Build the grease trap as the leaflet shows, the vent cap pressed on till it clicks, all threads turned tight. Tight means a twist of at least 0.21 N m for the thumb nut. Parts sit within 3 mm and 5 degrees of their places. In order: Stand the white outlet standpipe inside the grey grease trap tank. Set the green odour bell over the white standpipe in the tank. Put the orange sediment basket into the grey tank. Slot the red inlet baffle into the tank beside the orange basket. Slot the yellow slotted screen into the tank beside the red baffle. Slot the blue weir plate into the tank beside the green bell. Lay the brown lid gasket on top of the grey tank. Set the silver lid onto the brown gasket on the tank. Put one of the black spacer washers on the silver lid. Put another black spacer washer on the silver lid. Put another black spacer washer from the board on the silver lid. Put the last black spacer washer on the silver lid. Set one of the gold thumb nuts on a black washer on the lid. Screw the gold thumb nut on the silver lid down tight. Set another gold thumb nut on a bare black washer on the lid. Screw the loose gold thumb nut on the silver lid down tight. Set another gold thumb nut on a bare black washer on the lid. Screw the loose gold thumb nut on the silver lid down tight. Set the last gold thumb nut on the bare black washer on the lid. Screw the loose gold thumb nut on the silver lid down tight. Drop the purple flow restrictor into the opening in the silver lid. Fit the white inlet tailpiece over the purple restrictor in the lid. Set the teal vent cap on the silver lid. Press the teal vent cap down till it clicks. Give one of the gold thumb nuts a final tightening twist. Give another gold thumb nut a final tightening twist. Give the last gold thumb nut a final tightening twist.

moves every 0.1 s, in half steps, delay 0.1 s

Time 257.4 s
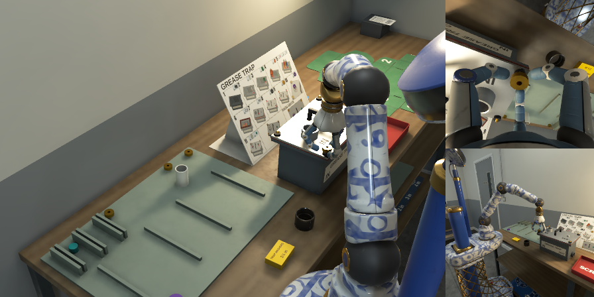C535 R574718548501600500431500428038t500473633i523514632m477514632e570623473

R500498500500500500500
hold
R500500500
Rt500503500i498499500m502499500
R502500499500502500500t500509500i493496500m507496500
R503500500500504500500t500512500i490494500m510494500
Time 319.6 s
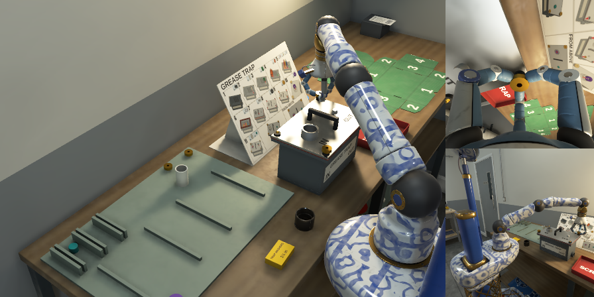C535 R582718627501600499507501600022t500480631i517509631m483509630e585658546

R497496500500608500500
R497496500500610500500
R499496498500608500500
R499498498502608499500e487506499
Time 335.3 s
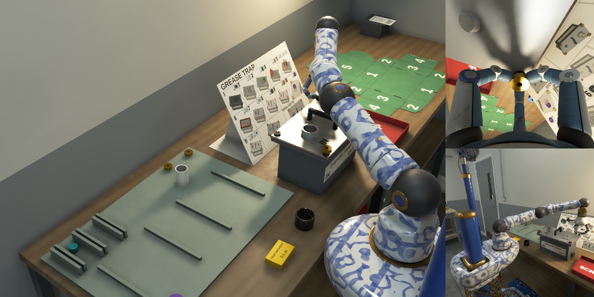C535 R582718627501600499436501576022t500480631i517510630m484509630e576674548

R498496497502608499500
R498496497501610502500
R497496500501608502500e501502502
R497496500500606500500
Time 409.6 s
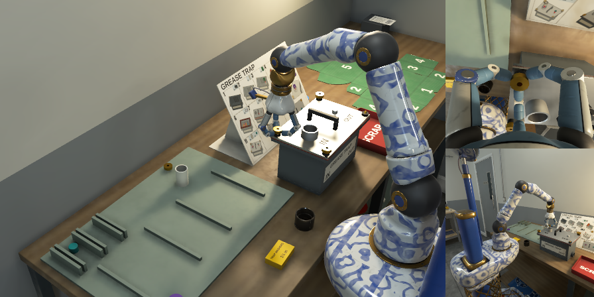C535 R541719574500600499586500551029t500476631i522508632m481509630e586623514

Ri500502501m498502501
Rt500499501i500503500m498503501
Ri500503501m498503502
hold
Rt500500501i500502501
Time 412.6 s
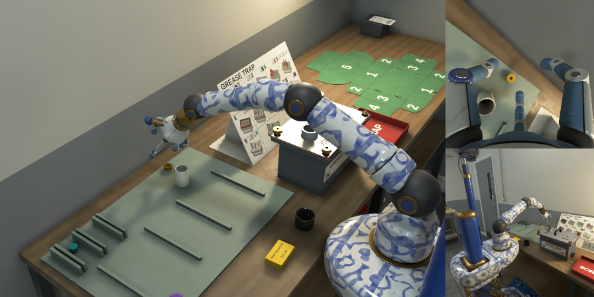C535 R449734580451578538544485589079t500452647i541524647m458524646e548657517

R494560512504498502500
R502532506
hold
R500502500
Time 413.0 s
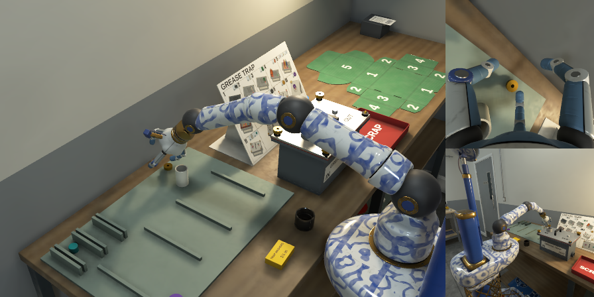C535 R447744582449577539543483589079t500452647i541524647m458524646e544667519

hold
hold
R498502501
R493504500
R490504500
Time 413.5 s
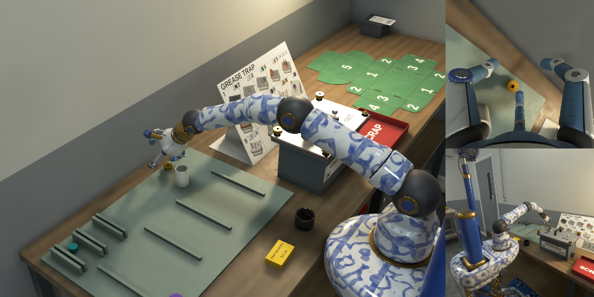C535 R447745582449577539543483589079t500452647i541524647m458524646e544667519

R490504500
R492504499
R492504499
R492502499
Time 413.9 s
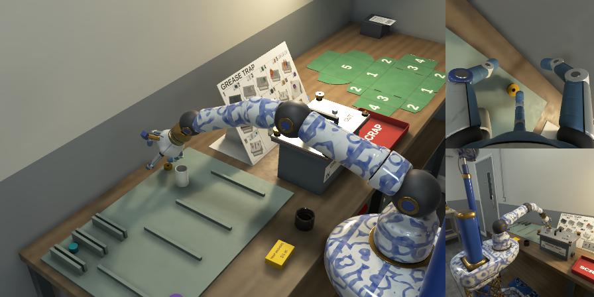C535 R444746582449577539543483589079t500452647i541524647m458524646e543670519

R493504500
R493506500
R494508499500500503500
R497506500
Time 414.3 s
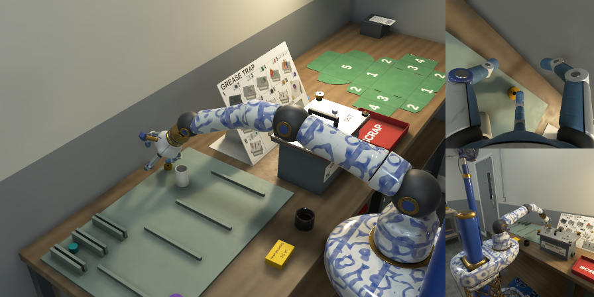C535 R443747582449577539543483589079t500452647i541524647m458524646e542673519

R500508500
R500508500
R500498500
R500496500
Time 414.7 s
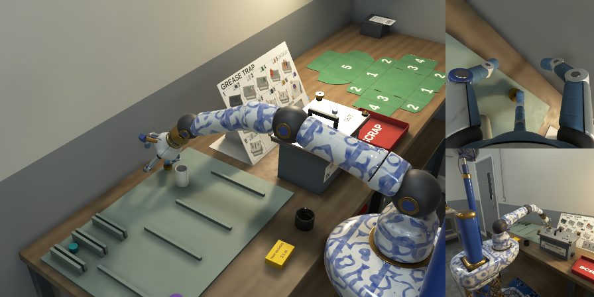C535 R442748582449576539543484589078t500452647i541524647m460524646e542674519

hold
hold
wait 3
R500504500
R500508500500502497500
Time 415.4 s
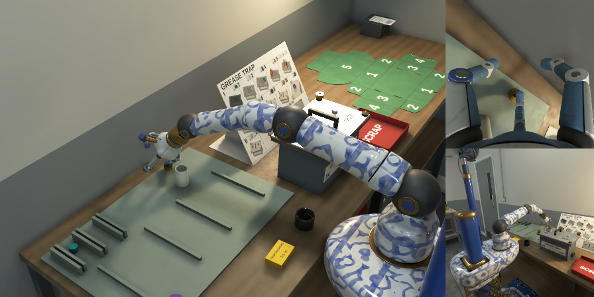C535 R442748582449576539543484589079t500452647i541524647m459524646e542674519

R500508500
R502506499
R514502495m495499501
R529502489m494499501
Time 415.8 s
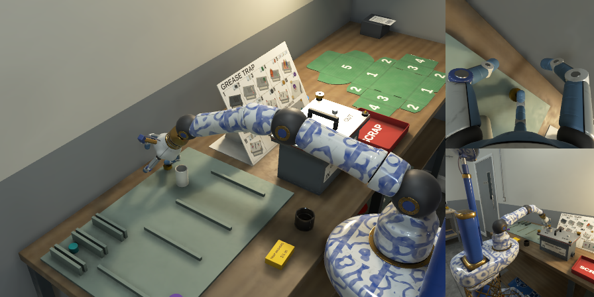C535 R442749581450577540544483588077t500452647i541524647m462525646e541675518

R540502484m493499501
R545504483m492500501
R546504482m491500501
R546504482m490501501
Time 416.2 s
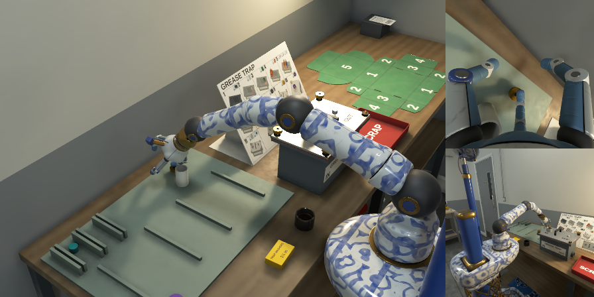C535 R450749579449576540544483588077t500452647i541524647m463523646e544664516

R543504477m489501501
R540504474m488501501
R537504469m487501501
R536504468m486501501
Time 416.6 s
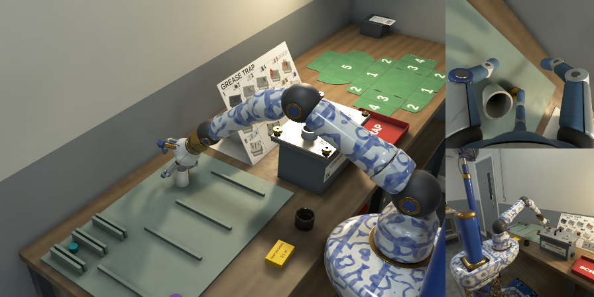C535 R458749574449576540543482588077t500452647i541524647m463524646e546654512

R535504466m485500500
R535506466m485500500
R529506472497500500500m485499500
R524506478m485499500
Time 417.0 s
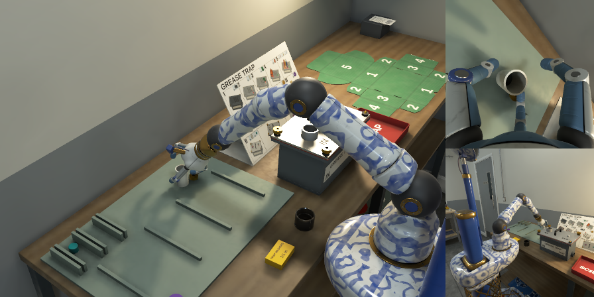C535 R466748567449576540543482588078t500452647i541524647m461525647e547647506

R515506487m484499500
R507506493
Rm484498500
Rm483498500
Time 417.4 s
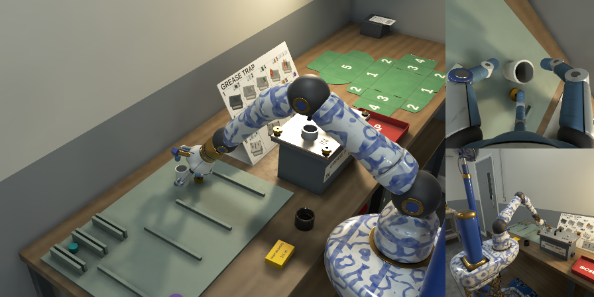C535 R469748564449577540543483589079t500452647i541524647m461525647e548644504

R502504499t500502500i499499500m490497500
R504494495499494496500t500507495i494496496m503494495
R506480491502486489500t500511491i490494490m509492489
R507472483507472478500t500512488i489494488m511494489
R510476473510456469500t500512490i490494490m512495491
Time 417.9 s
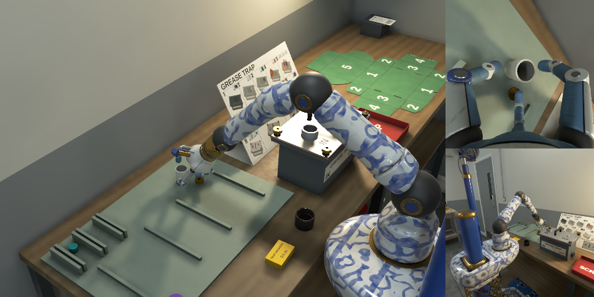C535 R469747563451578538538480591065t500460642i535520642m464519642e550643505

R513478469512446462500t500508497i497499500m504499500
R515480470512444458500t500495505i501501500m500501499
R514484475510442459500t500495502i498499498m502499498
R512490486508440463500t500499497i498499497m502499497
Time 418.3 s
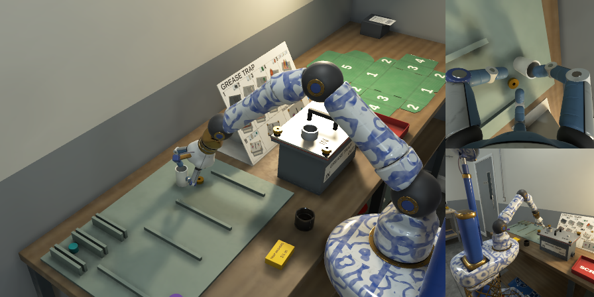C535 R472742556461587529496467594047t500469636i528516636m472516636e557639512

R512496496503438466500t500505495i497498498m503498498
R513500501500438466500t500506497
R513504508500436468500
R511510516499436471500
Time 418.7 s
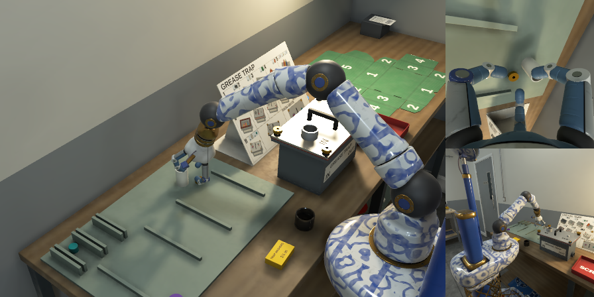C535 R475741554475595518447471580042t500470633i525515633m475514632e560644520

R511518526496434473500t500499500i495497498m504498498
R511526534493434476500t500500499i499500500m501500500
R511532536491436477500t500501500m500500501
R510536535492440479500t500501500
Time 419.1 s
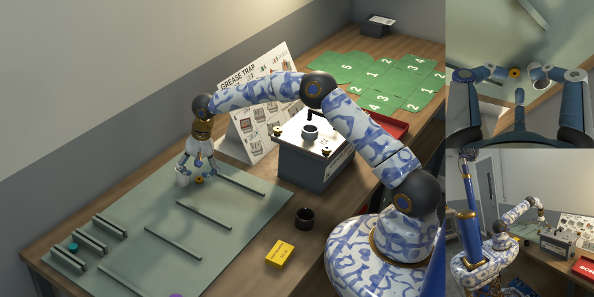C535 R478745559489599506411488544038t500471633i522513632m477513631e558656528

R506542523496456483500
R504546512499478491500
R501532504
hold
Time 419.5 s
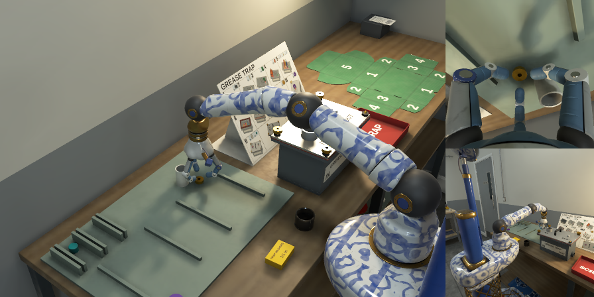C535 R480754564500600499401500514039t500472633i524514633m476514633e551672530

hold
hold
R500500500
R498504501
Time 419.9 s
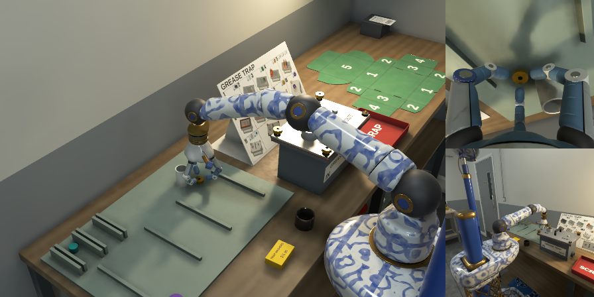C535 R480755564500600499401500514039t500472633i524514633m476514633e551673530

R498506504
R496508505
R496508505501498502500
R497508502
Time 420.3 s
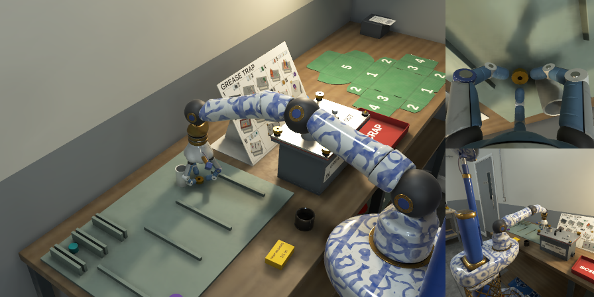C535 R480757565500600500401500514039t500472633i524514633m476514633e550675530

R498508501
R500508500
R500508500
R500508500
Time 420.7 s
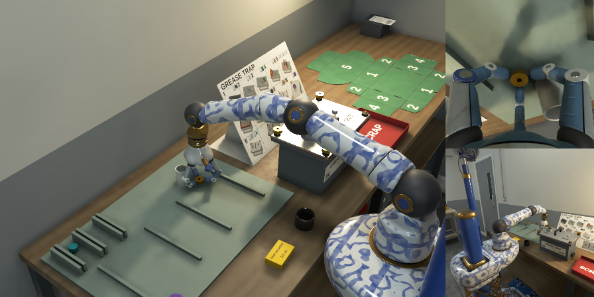C535 R479759565500600500401500513039t500472633i524514633m476514633e550676530

R500508500
R500508500
R500508500
R500508500
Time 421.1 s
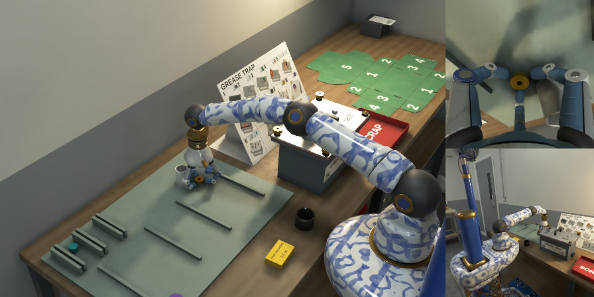C535 R479760566500600500401500513039t500472633i524514633m476514633e550677530

R500500500
Ri501500500m499501500
hold
hold
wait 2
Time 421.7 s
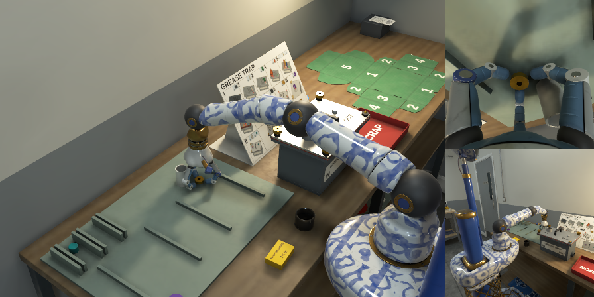C535 R479761566500600500401500513040t500472632i524514632m476514632e550677530

Rt500502500i498499500m502499500
Rt500505500i493496500m506496500
R500498500i491495500m509495500
Rt500504500i496498500m504498500
Ri496498500m504498500
Rt500500499i497498498m503498498
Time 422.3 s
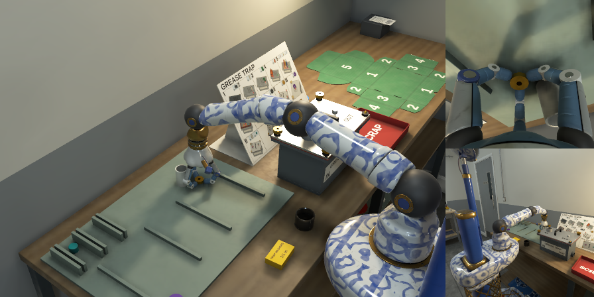C535 R479760566500600500401500513027t500477633i518510633m482510633e550677530

Rt500505496i489493493m510494493
Rt500511493i483490487m516490488
Rt500513492i482490486m517491487
Rt500512493i483491487m517492488
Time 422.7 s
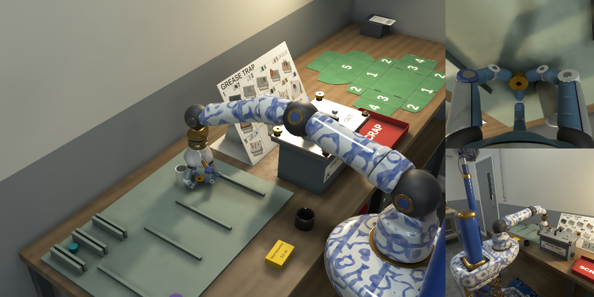C535 R479760566500600500401500513023t500478631i516509632m484508631e550677530

Rm516493489
hold
Rt500511494i484490488m516493490
hold
hold
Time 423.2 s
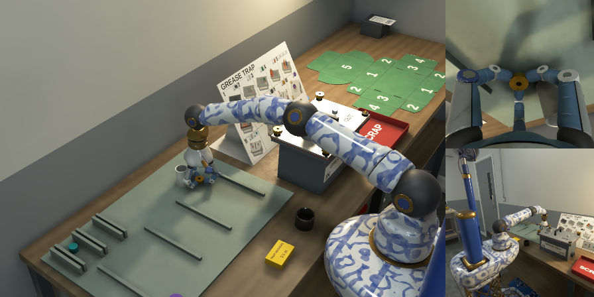C535 R479760566500600500401500513022t500479631i516509631m484508631e550677530

Rt500510494m515494490
Ri485491489m515494491
Rm514494491
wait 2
R502476499t500509495i486491490m514495492
R502448499t500508496i487492491m513495493
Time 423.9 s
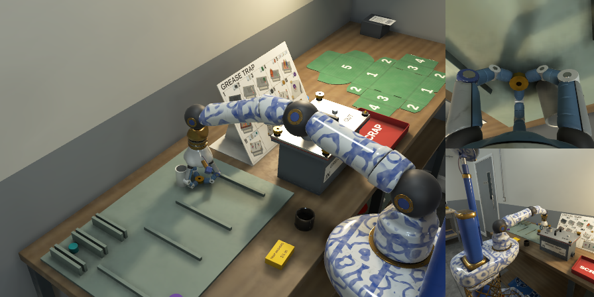C535 R479760566500600500401500513022t500479631i516509631m484508631e550677530

R505422497m512496493
R508404494t500507496i488493492
R510390493m511496494
R510388493
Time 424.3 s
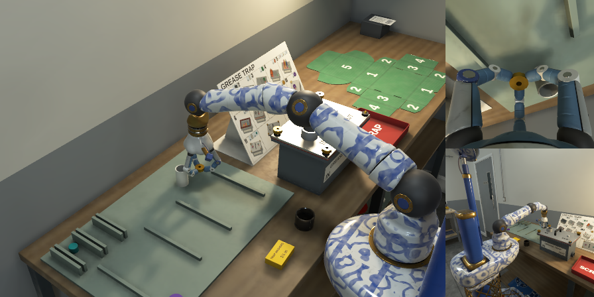C535 R480745565499600500401499513023t500478631i517509632m484509631e552667529

R508388494m510496494
R510388493i489493492
R518390497499498498500
R530396501499496498500
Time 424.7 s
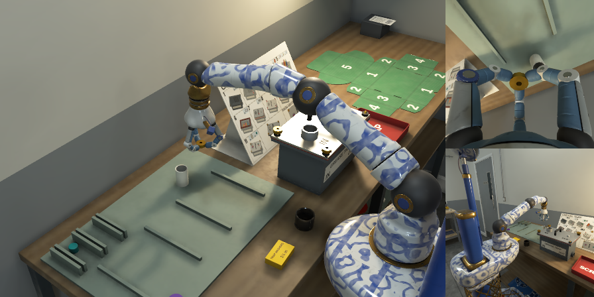C535 R482721564499600500401499513023t500478631i517509632m484509631e555657526

R558424510500490500500
R587452522500484500500e584430519
R604476530499480498500e594438522
R606492533499478498500e593446518
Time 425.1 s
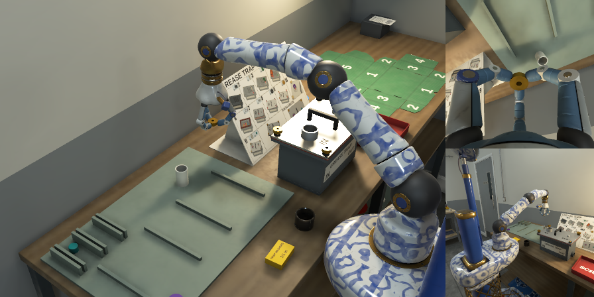C535 R494704566499600500400499506023t500478631i517509632m484509631e565645526

R606498533499478498500
R607500535499480498500
R609500534499480498500
R609500534499478498500
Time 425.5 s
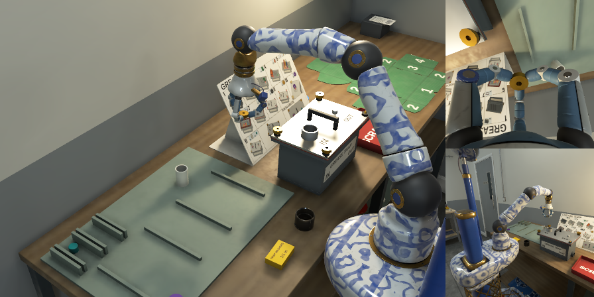C535 R517703573500600500401500490023t500478631i517509632m484509631e585634529

R609498534500478500500
R606498533500480500500
R606498533500480497500
R606498533500478497500e560492495
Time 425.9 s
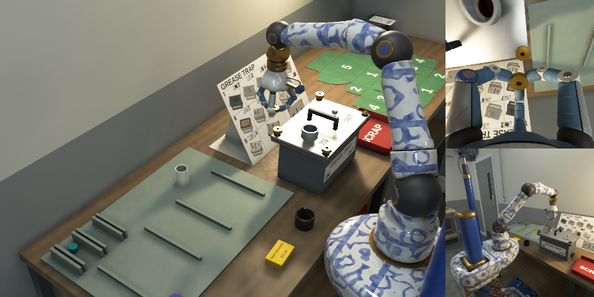C535 R541703580499600500403499474023t500478631i517509632m484509631e601628527

R606500533499478498500
R607500535499480498500
R607500535499480498500
R606498533500478497500
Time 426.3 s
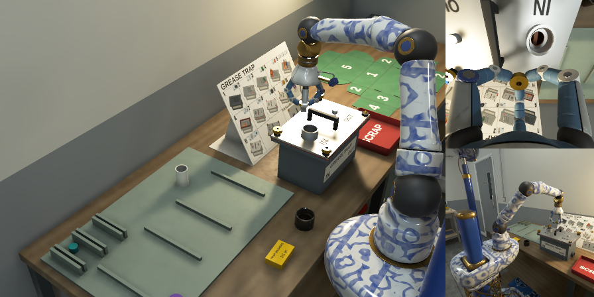C535 R564703588500600499409500459023t500478631i517509632m484509631e613626525

R606498533502478499500
R606498533500480500500
R607500535499480498500
R606502533500478497500
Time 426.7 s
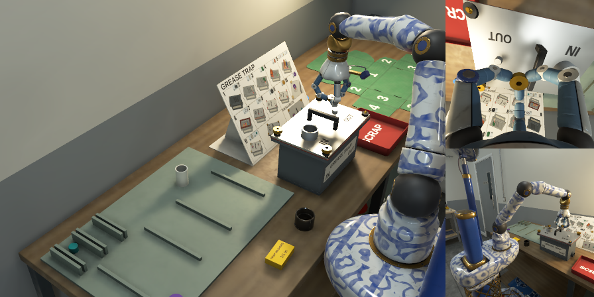C535 R587703595500600499417500445023t500478631i517509632m484509631e624627524

R597514530502480499500e546518507
R580528524502484499500
R546542514
R515548504
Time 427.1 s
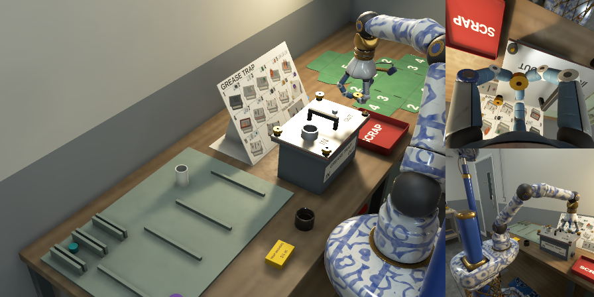C535 R608706601500600500426500433023t500478631i517509632m484509631e633630526

R500534500
R498512501500500500500
hold
R499498498
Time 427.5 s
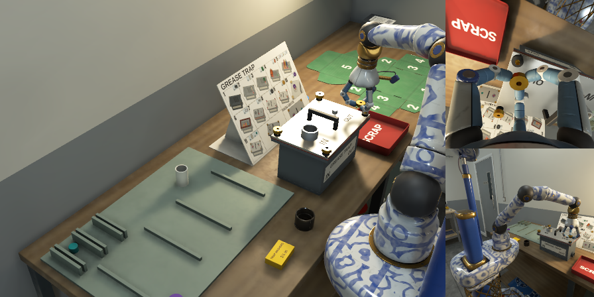C535 R610713602501600500426500433023t500478631i517509632m484509631e635632527

hold
R504500499
R507502500
R509504499
